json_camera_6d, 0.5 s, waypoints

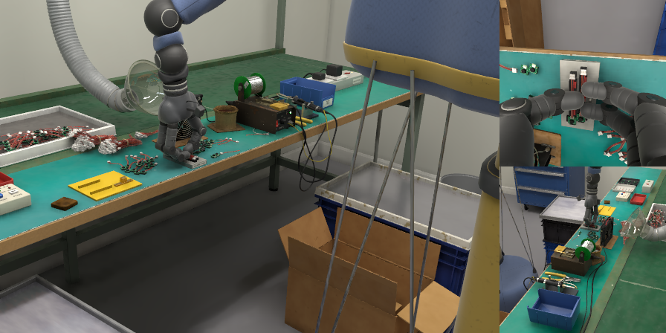R -168 -29 1529, 7 87 49, -66 40 -63, 0, tips 0 -10 158, 15 8 159, -15 8 159. Camera 574, 4 -93 -37
{"arm": {"position": [-0.168, -0.029, 1.529], "rotation": [0.745, 0.280, -0.606, -0.664, 0.403, -0.630], "gripper": 0.000, "thumb": [0.000, -0.010, 0.158], "index": [0.015, 0.008, 0.159], "middle": [-0.015, 0.008, 0.159]}}

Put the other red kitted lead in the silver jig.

{"arm": {"position": [-0.168, -0.028, 1.530], "rotation": [0.744, 0.279, -0.607, -0.664, 0.403, -0.629], "gripper": 0.013, "thumb": [0.000, -0.019, 0.158], "index": [0.015, 0.017, 0.160], "middle": [-0.015, 0.016, 0.160]}}
